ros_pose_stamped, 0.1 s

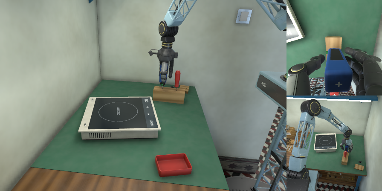R 566 -388 152, -2 -4 -100, -20 -98 4, 58, tips 0 -41 176, 30 40 178, 0 40 178, -30 38 178. Base. Camera 685 741 557, 0 -90 -43, -100 -2 4
pose: {position: {x: 0.5663, y: -0.3877, z: 0.1516}, orientation: {x: 0.994, y: -0.103, z: -0.006, w: 0.020}}
gripper: {position: 0.0580}
thumb: {thumb_x: 0.0000, thumb_y: -0.0414, thumb_z: 0.1755}
index: {index_x: 0.0303, index_y: 0.0395, index_z: 0.1777}
middle: {middle_x: 0.0000, middle_y: 0.0399, middle_z: 0.1780}
ring: {ring_x: -0.0303, ring_y: 0.0384, ring_z: 0.1775}
base: {forward: 0.0000, left: 0.0000, turn_left: 0.000}

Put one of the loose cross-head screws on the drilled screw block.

pose: {position: {x: 0.5657, y: -0.3876, z: 0.1953}, orientation: {x: 0.995, y: -0.097, z: -0.006, w: 0.020}}
gripper: {position: 0.0582}
thumb: {thumb_x: 0.0000, thumb_y: -0.0424, thumb_z: 0.1755}
index: {index_x: 0.0303, index_y: 0.0392, index_z: 0.1777}
middle: {middle_x: 0.0000, middle_y: 0.0400, middle_z: 0.1780}
ring: {ring_x: -0.0303, ring_y: 0.0388, ring_z: 0.1776}
base: {forward: -0.0001, left: 0.0000, turn_left: 0.000}
